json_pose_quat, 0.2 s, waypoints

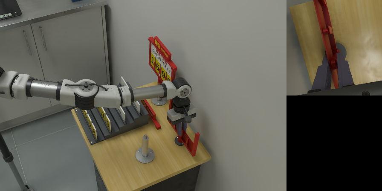R 959 -135 68, 5 -21 -98, -96 -28 1, 12. Camera 623 -1024 1288, 13 67 -73, 99 -17 1
{"arm": {"position": [0.959, -0.135, 0.068], "rotation": [0.068, 0.795, -0.596, 0.085], "gripper": 0.012}}

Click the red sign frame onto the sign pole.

{"arm": {"position": [0.959, -0.135, 0.083], "rotation": [0.067, 0.795, -0.597, 0.085], "gripper": 0.000}}
